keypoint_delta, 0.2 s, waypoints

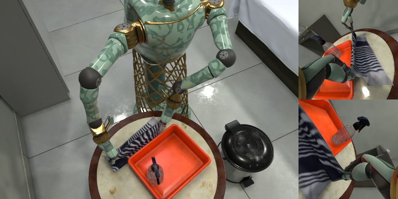R -196 1014 373, -15 98 -15, 64 -2 -77, 0, tips 13 36 105, 18 44 106, 3 40 106. L 28 1007 546, -9 98 16, 35 -12 93, 0, tips 15 -35 105, 17 -45 106, 4 -37 105. Camera 1607, -3 83 55, 100 4 0

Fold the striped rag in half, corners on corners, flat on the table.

R509497490493499507499500499t501513495i499492497m501495497 L503494494512502491508501493t498487495i500512495m499502499
